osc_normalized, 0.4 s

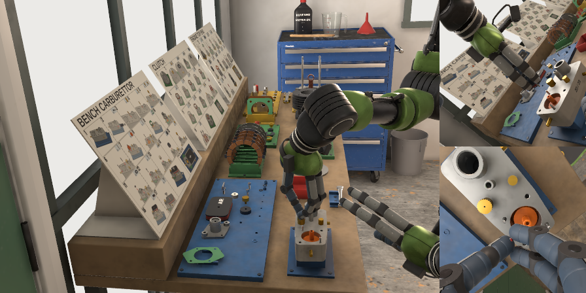R 473 10 116, -4 1 -100, -69 73 3, 0, tips 0 -7 145, 12 6 147, -12 4 146. L 380 137 163, 56 -83 6, -51 -40 -76, 126, tips 0 75 145, 12 -74 147, -12 -74 147. Base. Camera 622 869 608, 1 -93 -37, -100 1 -6

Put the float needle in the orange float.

[-0.011, 0.040, 0.000, 0.007, 0.005, 0.000, 1.00, 0.000, 0.000, 0.000, 0.000, 0.000, 0.000, 0.000, 0.000, 0.000, 0.000, 0.000, 0.000, 0.000, 0.000, 0.000, -1.00, 0.000, 0.000, 0.000, 0.000, 0.000, 0.000, 0.000, 0.000, 0.000, 0.000, 0.000, 0.000]
